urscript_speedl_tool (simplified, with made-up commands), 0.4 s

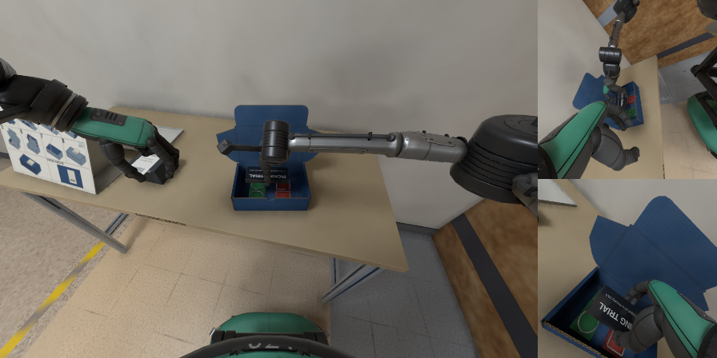R -4 394 381, 0 100 1, -1 -1 100, 52, tips 16 14 124, 23 81 125, 6 81 125, -10 43 56, -22 42 50. L -231 261 252, 0 100 0, -95 0 -33, 37, tips 15 -21 124, 24 -73 125, 6 -72 125, -10 -40 66, -22 -39 59. Base. Head 0 42. Camera 1315, 0 74 67, 100 0 0

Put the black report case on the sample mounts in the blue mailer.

right: speedl(in_tool([-0.012, 0.014, 0.022, 0.01, 0.00, 0.01]), a=5)
right: rq_move(155)
right: set_thumb([-0.004, -0.001, 0.000])
right: set_index([0.000, 0.000, 0.000])
right: set_middle([0.000, 0.000, 0.000])
right: set_ring([0.000, 0.000, 0.000])
right: set_little([0.000, 0.000, 0.000])
left: speedl(in_tool([0.000, 0.000, 0.000, 0.00, 0.00, 0.00]), a=5)
left: rq_move(159)
left: set_thumb([0.000, 0.000, 0.000])
left: set_index([0.000, 0.000, 0.000])
left: set_middle([0.000, 0.000, 0.000])
left: set_ring([0.000, 0.000, 0.000])
left: set_little([0.000, 0.000, 0.000])
set_base([0.000, 0.000, 0.000])
set_head([0.00, 0.00])
